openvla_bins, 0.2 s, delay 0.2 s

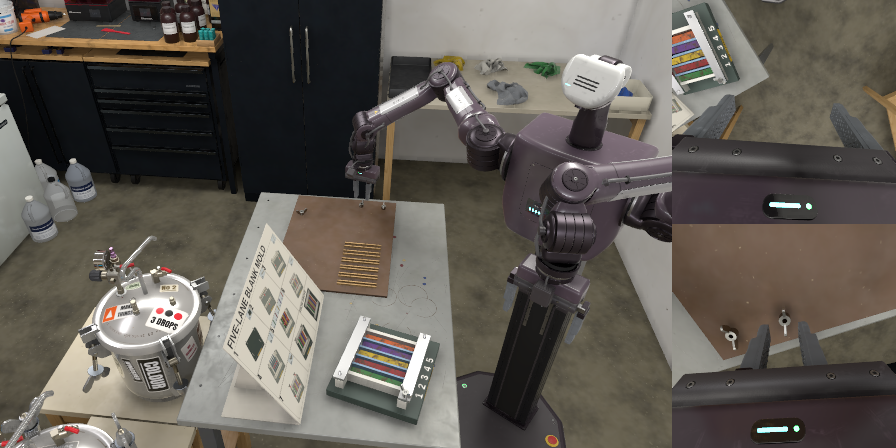R 92 -103 1900, 1 78 62, -92 -24 31, 32. L 374 176 993, 1 78 62, 76 40 -51, 110. Base. Camera 1162, -1 -78 -62

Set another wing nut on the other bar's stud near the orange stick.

128 135 133 126 127 129 73 128 128 128 128 128 128 255 128 128 128
